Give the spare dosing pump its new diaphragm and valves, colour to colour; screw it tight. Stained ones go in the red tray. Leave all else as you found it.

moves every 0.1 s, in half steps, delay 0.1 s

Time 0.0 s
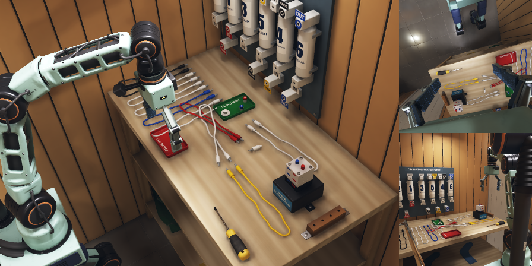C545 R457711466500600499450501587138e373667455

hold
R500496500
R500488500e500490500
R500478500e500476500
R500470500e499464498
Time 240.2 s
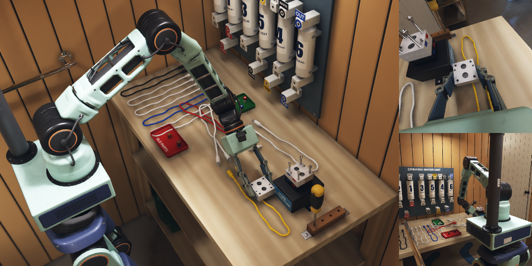C545 R519787481536571439414500449057e458659504

R460468474
R444480463503502501500
R436490443509502505500
R435492426516500511500e481446443
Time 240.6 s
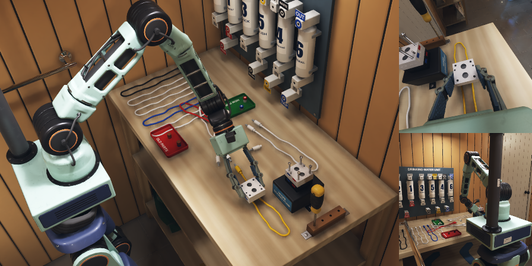C545 R510783474536572441414501449057e454652502

R442494427527500517500e482440414
R455498441536502521500
R474498466539502524500
R494498485542500525500
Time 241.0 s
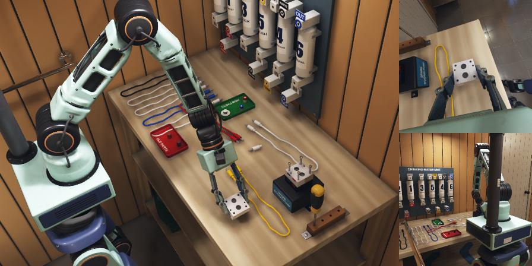C545 R498782459523589461414500449057e449638479

R505498496544500526500e497490364
R507500495546500526500e500508360
R507502495546498526500e501524358
R505502496551498528500e502546355
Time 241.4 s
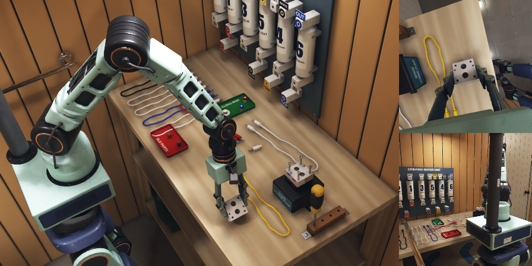C545 R499781458506599488414499449057e449637457

R505502498558500531500
R508502499560500532500
R507502497559500531500
R505506498558500531500
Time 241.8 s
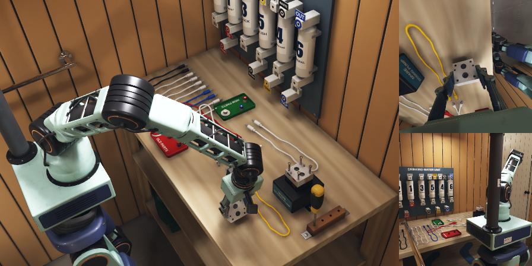C545 R500782456480592533414500448057e451657420

R505510496552500529500
R504520498540500522500
R501526502528500514500
R498520501515500509500
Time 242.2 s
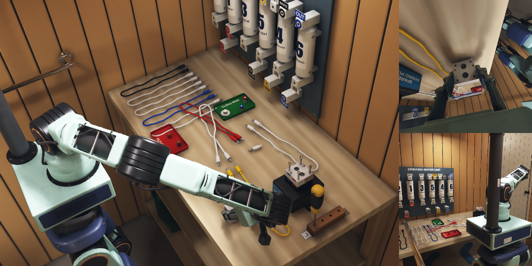C545 R501785456465574558414500448057e455677411

R500508500503500503516
hold
hold
hold
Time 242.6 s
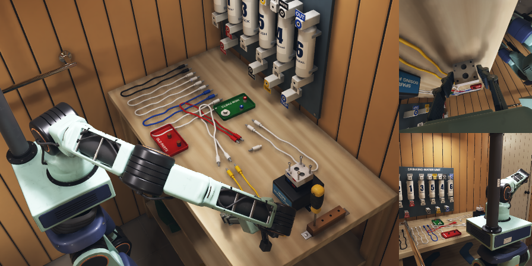C545 R501787456463571561414500448073e456684410

hold
R498498501485500491500
R499496503469500483500
R496492506456500474500
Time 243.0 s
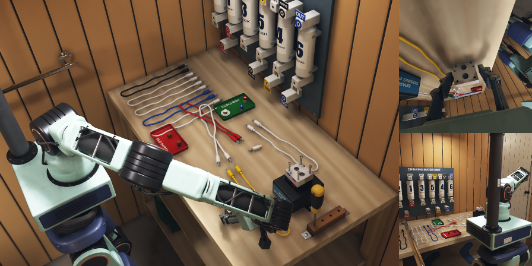C545 R501787456467577555414500448073e455680410

R496494506448500471500
R495494504442500469500
R496494506442500467500
R496496506444500468500
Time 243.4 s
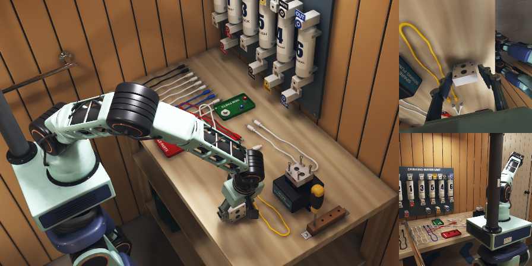C545 R500786457487597520414500448073e452654425

R498496505447500469500e497432648
R498496505450500472500e498458645
R498496505456500475500e502478648
R498498505459500477500e501494650
